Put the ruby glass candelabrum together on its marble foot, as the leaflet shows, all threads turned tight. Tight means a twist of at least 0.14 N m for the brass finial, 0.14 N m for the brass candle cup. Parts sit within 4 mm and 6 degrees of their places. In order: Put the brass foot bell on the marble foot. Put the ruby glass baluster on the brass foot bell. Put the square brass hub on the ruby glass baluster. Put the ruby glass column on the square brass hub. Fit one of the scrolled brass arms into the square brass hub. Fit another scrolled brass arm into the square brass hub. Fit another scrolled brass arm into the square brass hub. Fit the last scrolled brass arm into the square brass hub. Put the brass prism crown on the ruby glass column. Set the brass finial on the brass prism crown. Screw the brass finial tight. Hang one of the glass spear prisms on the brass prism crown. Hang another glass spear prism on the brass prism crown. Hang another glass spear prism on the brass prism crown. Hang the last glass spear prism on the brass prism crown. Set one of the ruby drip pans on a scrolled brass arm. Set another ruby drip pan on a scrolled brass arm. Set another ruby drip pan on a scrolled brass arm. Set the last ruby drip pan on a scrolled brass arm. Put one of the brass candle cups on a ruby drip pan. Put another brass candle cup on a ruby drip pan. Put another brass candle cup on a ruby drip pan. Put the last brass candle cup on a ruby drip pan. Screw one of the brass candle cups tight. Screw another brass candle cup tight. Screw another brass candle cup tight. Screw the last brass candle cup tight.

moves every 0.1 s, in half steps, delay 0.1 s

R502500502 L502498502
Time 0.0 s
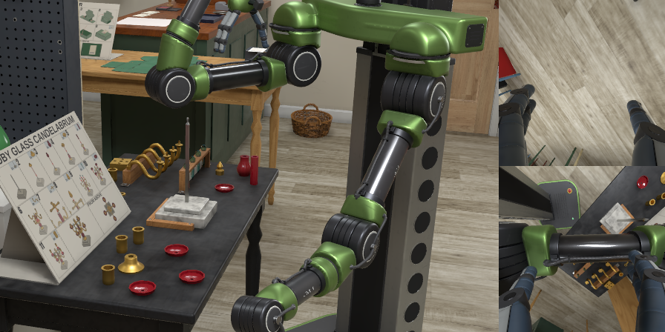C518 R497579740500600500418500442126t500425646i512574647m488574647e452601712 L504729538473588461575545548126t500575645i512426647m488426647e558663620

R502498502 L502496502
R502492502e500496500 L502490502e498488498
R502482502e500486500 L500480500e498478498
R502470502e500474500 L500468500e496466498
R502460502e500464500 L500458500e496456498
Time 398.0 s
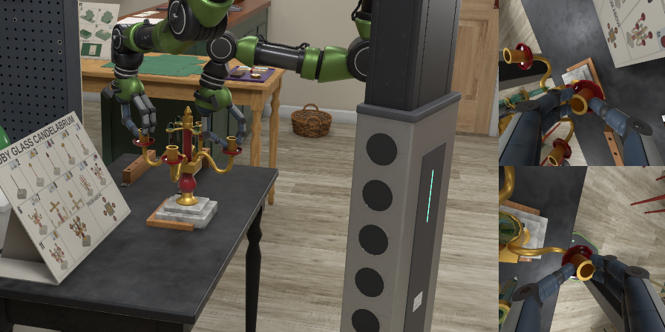C518 R491631695539592503592460507019t500482644i512519646m488518646e571575682 L435631710532589469438545564020t500519644i512481647m488482646e473549646

L502498496500502500500
hold
hold
hold
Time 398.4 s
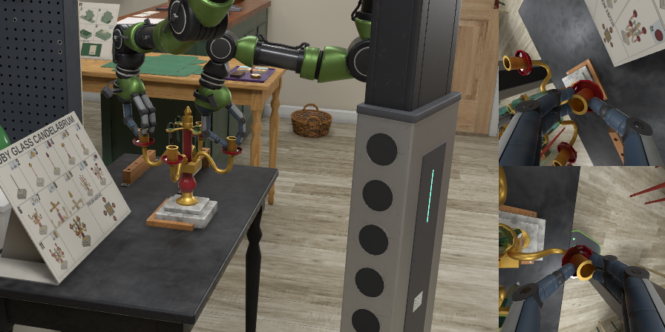C518 R491631695540592503592460505019t500482644i512519646m488518646e571575682 L435631710532589468439545566020t500519644i512481647m488482646e473550646

R502498499500502500500t500504499i500495499m500496499 L502498499500502500500t500496499i500505498m500503499
R501498497500498500500t500501500i500499500m500499500 L502498499500498500500t500499500i500501500m500501500
R502494496502474499500t500498500i500501500m500502500 L501494497500474500500t500501500i500498500m500498500
R503490493503442501500t500497500i500503500m500503500 L498490494497442499500t500503500i500497500m500497500
R503490491504406499500t500496500i500504500m500504500 L498490490497406499500t500504500i500496500m500496500
R505494489504380499500t500494500i500506500m500506500 L496492488496380501500t500506500i500494500m500494500
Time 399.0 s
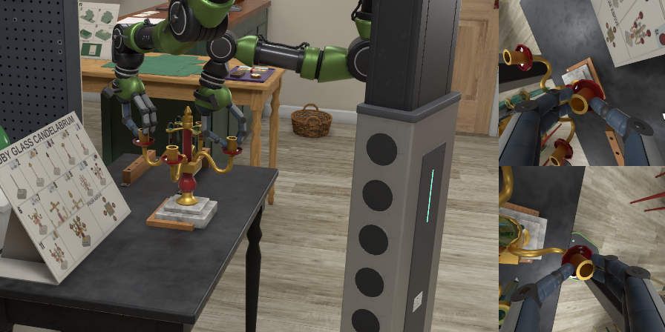C518 R491631695538592510589460521025t500479645i512521647m488521647e572575682 L435631710537589474429545554025t500522645i512479647m488480646e473551644

R506498488504364499500 L500496486496364501500
R508500490504358499500 L501498487496356501500
R511500492504354499500t500498501 L502498489497354502500t500502501
R511498495504354499500 L503498491494354502500
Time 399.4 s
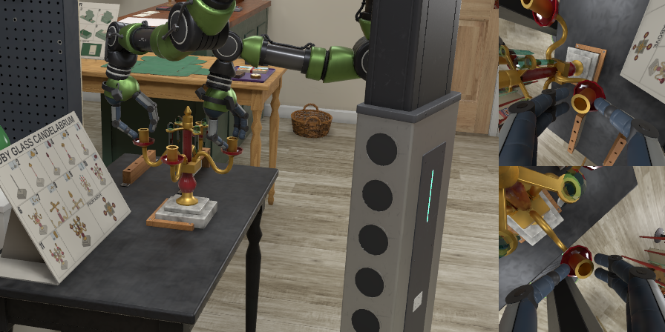C518 R492630694520591537550458576035t500474645i512526647m488526647e577575682 L435630709546589505412546488035t500527645i512474647m488475646e475556638

R512500496503354498500 L506498491494354502500
R509498499503356498500 L507498493494354502500m500499500
R510500500503356498500 L510500493496354501500
R509500503504354499500 L510500493496354501500
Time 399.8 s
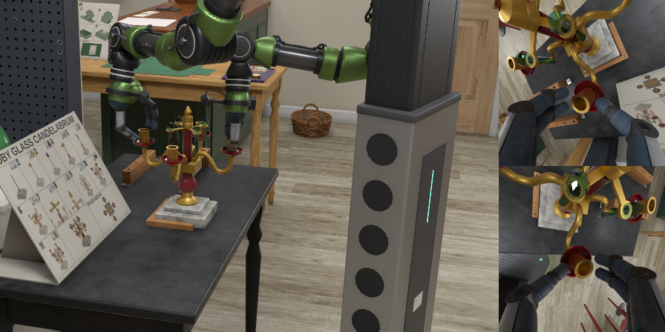C518 R492630694486590542478456587036t500473646i512527647m488526647e583574682 L435630708527590535450544425037t500528646i512473647m488474646e480562631

R508500504504354499500 L509500496496356501500
R508500504504354499500 L510498498496356501500
R506500505506354498500 L510498500496356501500
R505500507506354498500 L509498503496354501500
